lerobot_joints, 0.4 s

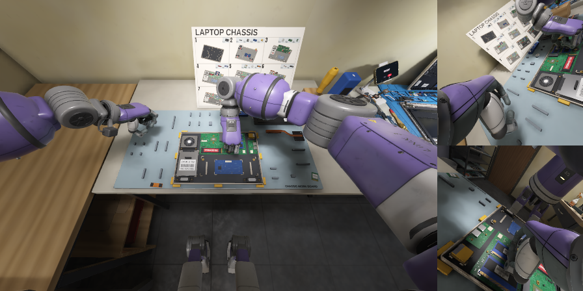R joints 93 13 -86 63 96 -102 -131, 443 -55 10, 0 0 -100, -100 -3 0, 0, tips 18 40 102, 21 51 103, 6 44 65, -10 41 57. L joints 92 74 -86 116 61 -39 22, 472 250 84, 0 0 -100, -87 50 0, 5, tips 18 -32 106, 18 -62 108, 7 -43 74, -10 -40 66. Torso joints 408. Base. Head 0 60. Camera 159 0 511, 50 0 -87, 0 -100 0
{"right_j1.pos": 92.6, "right_j2.pos": 13.4, "right_j3.pos": -85.9, "right_j4.pos": 62.7, "right_j5.pos": 96.4, "right_j6.pos": -101.9, "right_j7.pos": -131.4, "right_grip.pos": 0, "right_thumb_x.pos": 18.2, "right_thumb_y.pos": 40.0, "right_thumb_z.pos": 102.3, "right_index_x.pos": 20.7, "right_index_y.pos": 51.2, "right_index_z.pos": 103.1, "right_middle_x.pos": 6.3, "right_middle_y.pos": 43.9, "right_middle_z.pos": 64.8, "right_ring_x.pos": -10.0, "right_ring_y.pos": 41.4, "right_ring_z.pos": 57.2, "left_j1.pos": 92.2, "left_j2.pos": 74.4, "left_j3.pos": -86.0, "left_j4.pos": 116.2, "left_j5.pos": 60.8, "left_j6.pos": -39.0, "left_j7.pos": 21.5, "left_grip.pos": 5, "left_thumb_x.pos": 17.7, "left_thumb_y.pos": -32.3, "left_thumb_z.pos": 106.2, "left_index_x.pos": 18.3, "left_index_y.pos": -61.8, "left_index_z.pos": 107.7, "left_middle_x.pos": 6.6, "left_middle_y.pos": -43.2, "left_middle_z.pos": 74.1, "left_ring_x.pos": -9.7, "left_ring_y.pos": -40.1, "left_ring_z.pos": 65.8, "t1.pos": 407.8, "forward.pos": 0.0, "left.pos": 0.0, "turn_left.pos": 0.0, "pan.pos": 0.0, "tilt.pos": 60.0}

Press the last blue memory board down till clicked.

{"right_j1.pos": 93.8, "right_j2.pos": 24.8, "right_j3.pos": -85.1, "right_j4.pos": 77.7, "right_j5.pos": 99.2, "right_j6.pos": -102.5, "right_j7.pos": -125.3, "right_grip.pos": 12, "right_thumb_x.pos": 17.6, "right_thumb_y.pos": 28.2, "right_thumb_z.pos": 107.6, "right_index_x.pos": 18.3, "right_index_y.pos": 65.4, "right_index_z.pos": 108.1, "right_middle_x.pos": 6.3, "right_middle_y.pos": 43.8, "right_middle_z.pos": 73.8, "right_ring_x.pos": -9.9, "right_ring_y.pos": 40.0, "right_ring_z.pos": 65.7, "left_j1.pos": 92.2, "left_j2.pos": 74.3, "left_j3.pos": -85.9, "left_j4.pos": 116.2, "left_j5.pos": 60.9, "left_j6.pos": -39.0, "left_j7.pos": 21.5, "left_grip.pos": 5, "left_thumb_x.pos": 17.7, "left_thumb_y.pos": -32.1, "left_thumb_z.pos": 106.3, "left_index_x.pos": 18.3, "left_index_y.pos": -61.7, "left_index_z.pos": 107.7, "left_middle_x.pos": 6.6, "left_middle_y.pos": -43.3, "left_middle_z.pos": 74.3, "left_ring_x.pos": -9.7, "left_ring_y.pos": -39.4, "left_ring_z.pos": 65.2, "t1.pos": 407.9, "forward.pos": -0.1, "left.pos": 0.0, "turn_left.pos": 0.0, "pan.pos": -0.1, "tilt.pos": 60.0}
